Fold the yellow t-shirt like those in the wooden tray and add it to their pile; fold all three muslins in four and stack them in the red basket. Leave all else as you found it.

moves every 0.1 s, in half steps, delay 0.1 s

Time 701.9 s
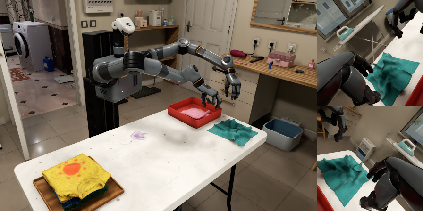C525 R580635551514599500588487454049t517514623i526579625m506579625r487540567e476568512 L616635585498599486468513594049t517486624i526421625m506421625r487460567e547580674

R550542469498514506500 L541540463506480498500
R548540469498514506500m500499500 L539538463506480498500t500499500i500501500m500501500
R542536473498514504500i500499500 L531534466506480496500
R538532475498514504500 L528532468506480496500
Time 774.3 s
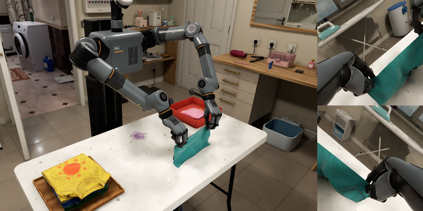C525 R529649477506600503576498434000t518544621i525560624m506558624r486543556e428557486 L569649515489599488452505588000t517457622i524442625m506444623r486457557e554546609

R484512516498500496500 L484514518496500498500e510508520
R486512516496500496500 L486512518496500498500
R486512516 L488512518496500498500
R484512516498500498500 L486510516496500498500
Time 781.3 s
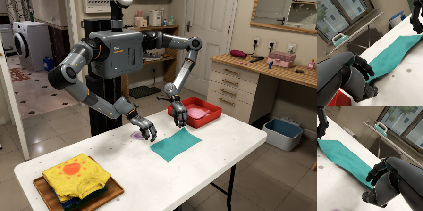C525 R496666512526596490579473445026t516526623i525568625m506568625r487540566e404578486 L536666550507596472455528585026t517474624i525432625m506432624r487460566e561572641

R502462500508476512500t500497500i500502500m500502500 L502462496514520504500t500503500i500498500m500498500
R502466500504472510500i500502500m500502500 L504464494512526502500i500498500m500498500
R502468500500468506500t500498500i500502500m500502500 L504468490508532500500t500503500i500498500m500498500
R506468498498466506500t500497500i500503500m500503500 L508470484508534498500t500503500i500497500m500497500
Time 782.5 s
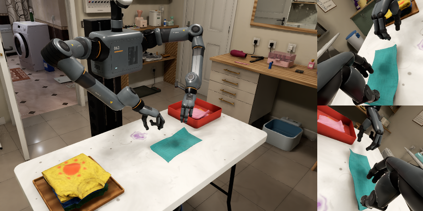C525 R500650512512599499599489512045t516516623i526577625m506577625r487540566e402553486 L541650537496600492522508597044t516483624i526423625m506422625r487460567e561552635

R522500506494468502500i500502500m500502500 L507500458504532498500i500498500m500498500e499520454
R524500508494468502500t500496500i500504500m500504500 L505500456504532500500t500504500i500496500m500496500e497524450
R528500508494468502500t500498500i500502500m500502500 L503500454504532500500t500502500i500498500m500498500e495526448
R530500510494468504500t500496500i500504500m500504500 L503498450504532498500t500504500i500496500m500496500
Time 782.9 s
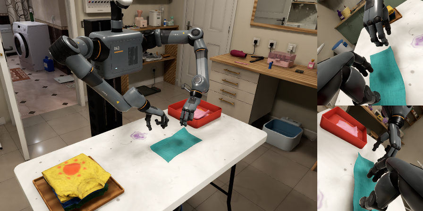C525 R505650513510599497593492536052t517513623i527581625m506581625r487540566e410550486 L543650528495600497545505589052t516487624i527419625m506419625r487460566e560556626

R528500510494470504500 L503500452504530498500
R520498506496482502500 L500498470502518500500m500498500
L498498490500506500500
hold
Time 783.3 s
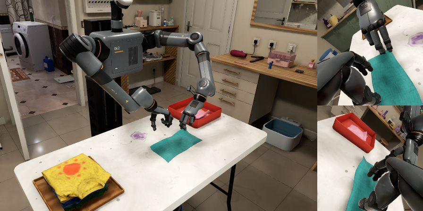C525 R510650515509600495585495552058t517510623i527584625m506584625r487540566e420547487 L543650520495600500560503580058t516490624i527416625m506416624r487460567e558560614

hold
R516508506500494500500t500499500 L496508486500504500500
R532518512500488502500i500501500m500501500 L490518470500510500500t500501500i500499500m500499500
R538522515498486502500t500499500 L491524466500512500500
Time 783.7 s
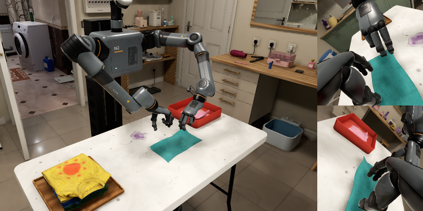C525 R512651516509600495584495554058t517509623i527584625m506584625r487540566e422548487 L542651518495600500562503578058t516490624i527416625m506416624r487460567e558561613

R536522515498486500500t500499500i500501500m500501500 L490524470500510500500t500502500i500499500
R530522514498486500500t500499500i500501500m500501500 L490522474500510498500i500499500m500499500
R524522512498486502500t500499500i500501500m500501500 L488522478500512498500i500499500m500499500
R520522510498486502500t500499500 L490522482500512498500
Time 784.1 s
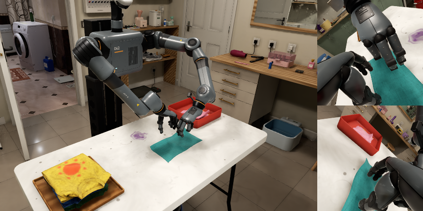C525 R519656519508600495578497563060t517509624i527585625m506585625r487540566e432552488 L540656512496600501568502573061t516492624i527415625m506415624r487460567e554567605

R516526510500488502500 L492526484500510500500
R512528510500492500500 L494530490500506500500
R508532508500498500500 L492530492
R506532506 L492532494500500498500
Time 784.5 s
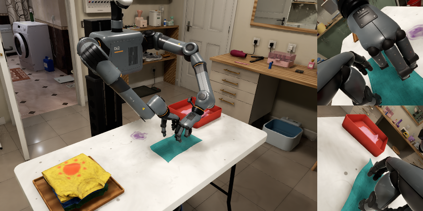C525 R523662521507600495573498569061t517508624i527585625m506586625r487540566e438557489 L538662509496600501573502568061t516492624i527415625m506414624r487460567e551573599

R506534506500500502500 L494534496
R506530504 L496530496
R504526504 L496526498
R502518502502500500500 L500520500
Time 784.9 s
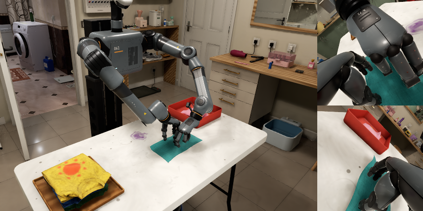C525 R524669522506600495573499569061t517508624i527585625m506586625r487540566e441563490 L537669508496600501573502568061t516492624i527415625m506414624r487460567e549578597

R500514500 L498516500
R498512500 L500514500
R498512500 L500512500
R500510500 L500512500
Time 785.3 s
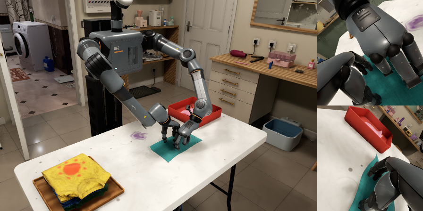C525 R524672522506600496573499569061t517508624i527585625m506586625r487540566e441566490 L537672508497600501573502569061t516492624i527415625m506414624r487460567e547581596

R500508500 L500510500
L500506500
R500504500 L500504502t501500500
hold
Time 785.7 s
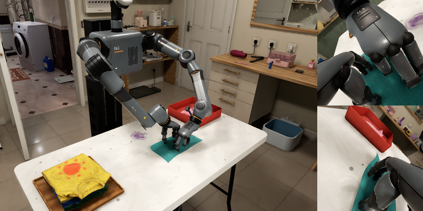C525 R524673522506600496573499569061t517508624i527585625m506586625r487540566e441567490 L537674508497600501573502569062t516492624i527415625m506414624r487460567e547583596

Lm500499500
Ri500501500 L500504500502500500500
hold
hold
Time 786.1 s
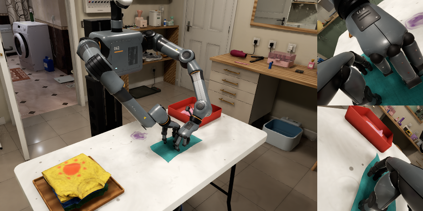C525 R524673522506600496573499569062t517508623i527585625m506586625r487540566e441568490 L537674508497600502573501569062t517492623i527415625m506414624r487460567e546583596

Rt500501500 Lm500500501
Rt500507500i500497500m500497500r500500499 L500506502t500492500i500504500m500503500r500500499
Rt501515499i499493500m500493499r500500497 Lt501484499i499508500m500507499r500500497
Rt501523497i499489499m500489498 Lt501477497i499511499m500511498
Rt502521497i499488499m500489498r500500497 Lt502478497i499511499m500511499r500500497
